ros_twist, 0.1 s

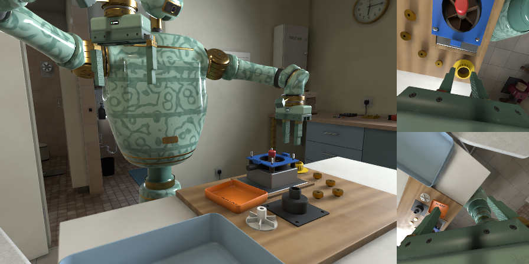R 413 -190 337, 0 0 -100, -64 -77 0, 110. L 362 363 136, 1 0 -100, -100 -3 -1, 35. Base. Camera 946 -285 309, -88 44 -17, 45 89 -2

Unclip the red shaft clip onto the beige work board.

right_twist: {linear: {x: 0.000, y: 0.000, z: 0.000}, angular: {x: 0.00, y: 0.00, z: 0.00}}
right_gripper: {position: 0.110}
left_twist: {linear: {x: 0.059, y: -0.211, z: 0.071}, angular: {x: -0.04, y: 0.00, z: 0.01}}
left_gripper: {position: 0.029}
cmd_vel: {linear: {x: 0.000, y: 0.000}, angular: {z: 0.00}}
